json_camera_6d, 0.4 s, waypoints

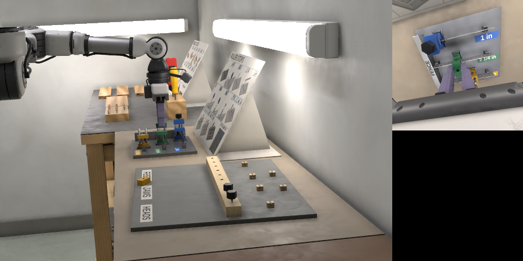R -105 -25 1697, 5 98 21, 13 20 -97, 15. Base. Camera 404, -5 -98 -21
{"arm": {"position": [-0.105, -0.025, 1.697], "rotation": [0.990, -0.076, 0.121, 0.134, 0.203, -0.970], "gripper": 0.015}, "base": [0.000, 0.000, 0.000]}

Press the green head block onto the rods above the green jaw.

{"arm": {"position": [-0.105, -0.024, 1.697], "rotation": [0.990, -0.077, 0.121, 0.134, 0.204, -0.970], "gripper": 0.030}, "base": [0.000, 0.000, 0.000]}
